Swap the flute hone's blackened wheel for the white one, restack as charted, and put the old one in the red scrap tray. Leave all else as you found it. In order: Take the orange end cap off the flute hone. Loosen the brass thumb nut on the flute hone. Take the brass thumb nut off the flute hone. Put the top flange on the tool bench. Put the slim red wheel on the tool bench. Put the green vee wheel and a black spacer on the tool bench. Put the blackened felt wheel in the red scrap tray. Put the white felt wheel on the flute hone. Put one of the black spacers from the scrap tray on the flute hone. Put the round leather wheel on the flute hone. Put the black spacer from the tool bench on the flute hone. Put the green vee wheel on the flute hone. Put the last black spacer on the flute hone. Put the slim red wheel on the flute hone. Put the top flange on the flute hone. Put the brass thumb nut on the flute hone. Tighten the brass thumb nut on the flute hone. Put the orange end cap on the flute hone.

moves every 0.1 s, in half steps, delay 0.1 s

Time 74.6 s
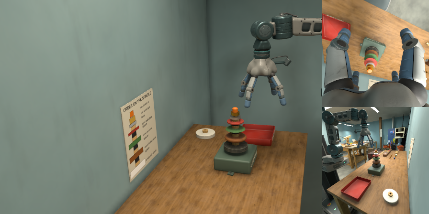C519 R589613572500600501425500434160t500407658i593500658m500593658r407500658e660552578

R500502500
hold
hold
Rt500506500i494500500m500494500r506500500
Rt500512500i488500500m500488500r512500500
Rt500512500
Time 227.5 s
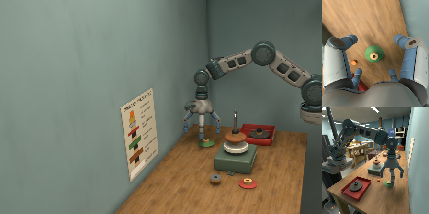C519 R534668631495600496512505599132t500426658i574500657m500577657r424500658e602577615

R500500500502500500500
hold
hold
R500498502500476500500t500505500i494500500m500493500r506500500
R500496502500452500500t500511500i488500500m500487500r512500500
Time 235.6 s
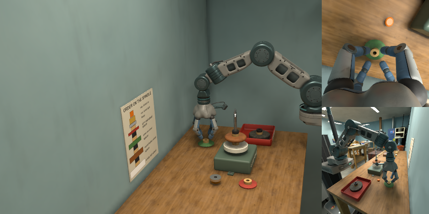C519 R539675633500600500425500434043t500469657i532500658m500531657r469500658e601577612

R500530502
hold
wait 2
Rt500505500i494500500m500495500r506500500
Rt500511500i488500500m500489500r512500500
Rt500506500i494500500m500489500r512500500
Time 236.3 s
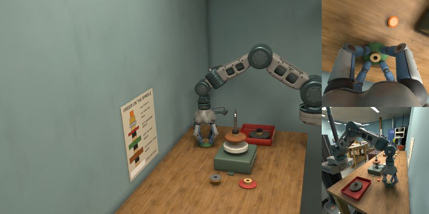C519 R539680634500600500425500434042t500469657i531500658m500530657r469500658e599580613

Rt500501499i496500498m500497499r504500498
R502506500t500499498i492500495m500498497r507500495
hold
hold
Rt500504499i493500498m500495498r507500498
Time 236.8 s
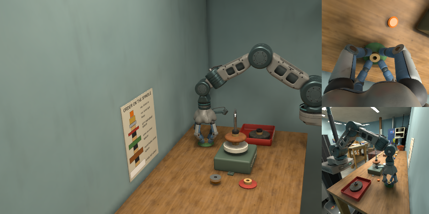C519 R539680634500600500425500434029t500474656i524500656m500523655r476500656e599580613

R500500500t500505499i493500498m500495498r507500498
Rt500505499i492500498m500494498r508500497
Rt500505498i491500496m500493497r509500496
Rt500505498i490500496m500492497r510500496
Rt500506498i489500495m500491496r512500495
Rt500507497i488500494m500490495r513500494
Ri487500494m500489495r514500494
Rt500508497i486500494m500488495
Rr514500493
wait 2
R501482498
R502462493
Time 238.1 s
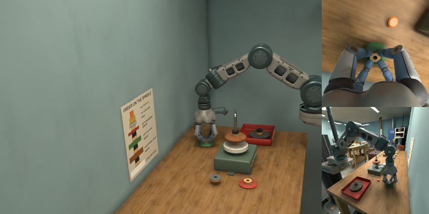C519 R539680634500600500425500434025t500477656i522500656m500521655r479500656e599580613

R508438484
R514424472
R516412465
R519408458
R522408456
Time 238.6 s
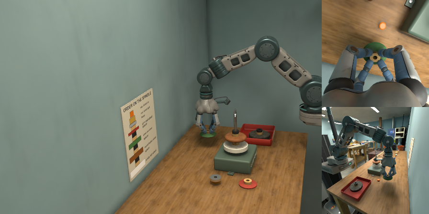C519 R542663629499600500425500434025t500477656i522500656m500521655r479500656e606570609

R524408453
R523410451
R525412449
R526416444
R529418442
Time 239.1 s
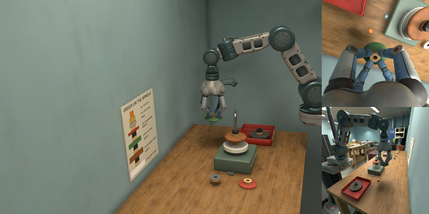C519 R548639616499600500425500434025t500477656i522500656m500521655r479500656e617560601

R530420437
R531426433
R534434426i485500492
R537444421
R540464418
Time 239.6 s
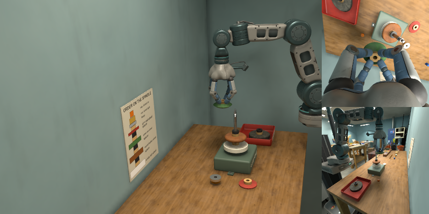C519 R555621601499600500425500434025t500477656i522500656m500521655r479500656e629554592

R539484421
R529506442
R516518465
R507516486
hold
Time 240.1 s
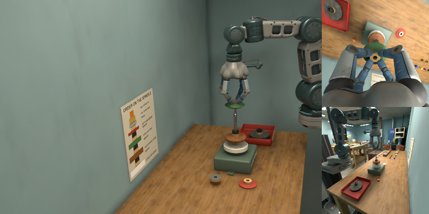C519 R564616581500600501425500434025t500477656i522500655m500521655r479500656e637552586

hold
hold
R498508500
R498516499
R498518499
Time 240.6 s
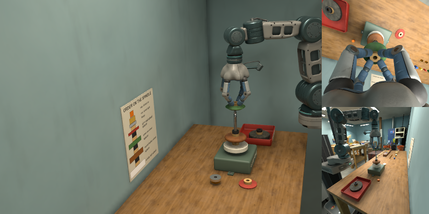C519 R565618581500600500425500434025t500477656i522500655m500521655r479500656e637552586

R498514500
R500512500
R500510500
R500506500
hold
